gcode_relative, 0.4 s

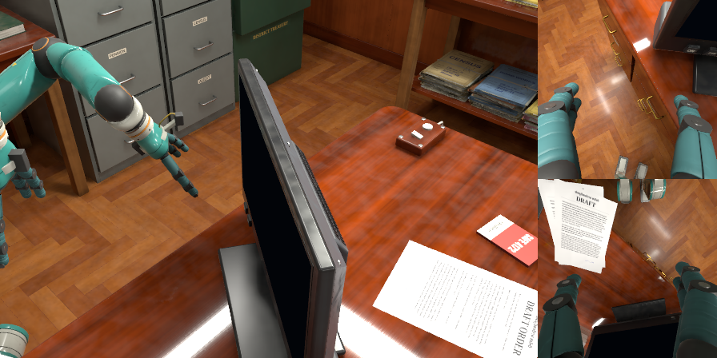R 427 -103 281, 0 0 -100, 0 100 0, 126, tips 0 -75 146, 12 74 147, -12 74 147. L 641 231 112, 50 17 -85, 27 -96 -4, 126, tips 0 75 145, 12 -74 147, -12 -74 147. Camera 788 -707 850, 3 77 -63, 100 -4 0

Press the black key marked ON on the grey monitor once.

T2 G91 G1 X49.4 Y-12.6 Z-35.6 A1.6 B-10.8 C4.6 S126.1
